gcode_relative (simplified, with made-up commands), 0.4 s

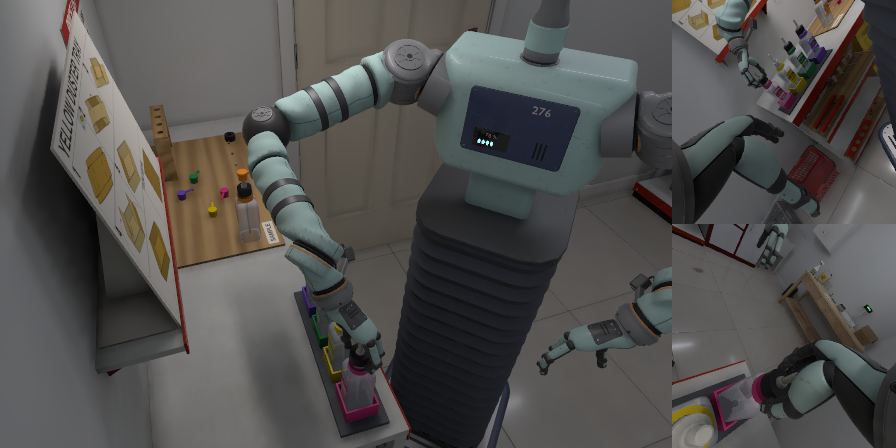R 478 -111 173, 0 -1 -100, 31 95 -1, 41, tips 13 12 105, 18 66 105, 3 66 105. L 337 210 182, 0 0 -100, -50 87 0, 81, tips 13 10 103, 18 -89 104, 3 -90 105. Base. Camera 934 70 879, -68 -34 -65, -46 89 1

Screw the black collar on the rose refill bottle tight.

T1 G91 G1 X-0.9 Y0.0 Z0.3 A0.3 B-0.1 C45.0 S41.8
